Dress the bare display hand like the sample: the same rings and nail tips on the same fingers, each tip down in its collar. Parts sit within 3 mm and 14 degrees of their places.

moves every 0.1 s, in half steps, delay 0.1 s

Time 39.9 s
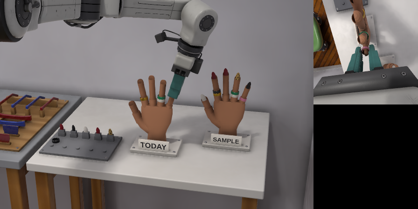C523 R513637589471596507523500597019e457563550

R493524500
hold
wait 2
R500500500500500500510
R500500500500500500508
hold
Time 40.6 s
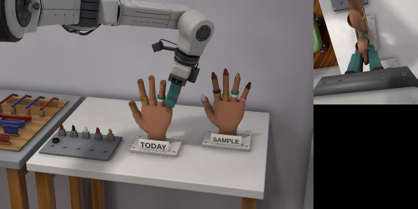C523 R512642589471596507523500597019e457564550

hold
hold
hold
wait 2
R506476498
R514450495
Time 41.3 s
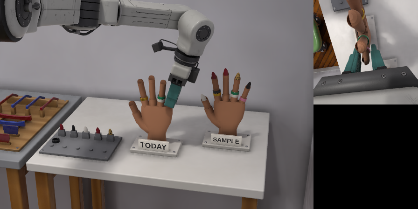C523 R512640589471596507523500597027e457564550

R518428495
R517418496500500500504e505454507
R492418498499496498500e479454512
R461426500501490497500e446458517
R427448506501482494500
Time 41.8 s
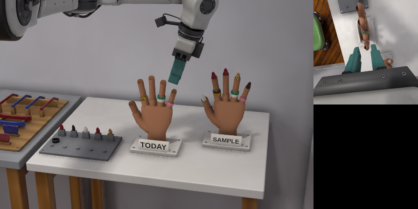C523 R509618588473596506518499598028e452553553

R405468509502476492500
R391490511500474490500
R391506511500474490500
R395522509502474492500e391516490
R397532510502472492500e402520485
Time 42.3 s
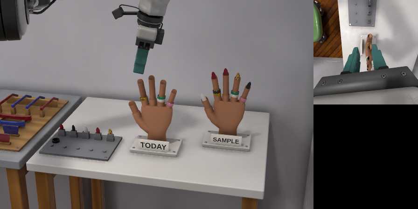C523 R481619591481598502494496600031e422554554

R400542510502472492500e408526478
R403552511500474490500
R407556510500474490500
R410562511502474492500
R415566510502474492500
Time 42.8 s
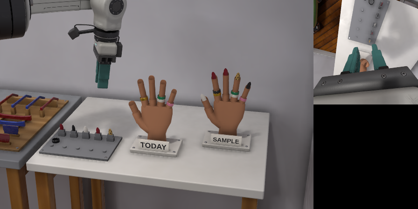C523 R458632594488599500471497596031e399564546

R416570509502474492500e442538462
R418572508502474492500
R419574509503474491500
R424578509503474491500
R428576508502474492500
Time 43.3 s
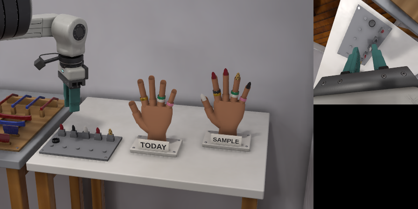C523 R435654596498600499447499585031e386576535

R443566505501480494500
R459558504502488496500e493524483
R475550503
R487542502
R496524501
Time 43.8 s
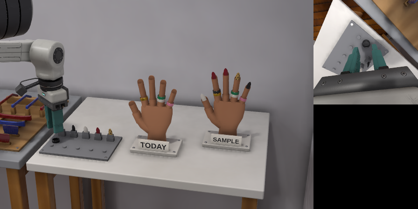C523 R426668597500600500440500580031e385583530

hold
hold
R502514499
R500528500
R500530500
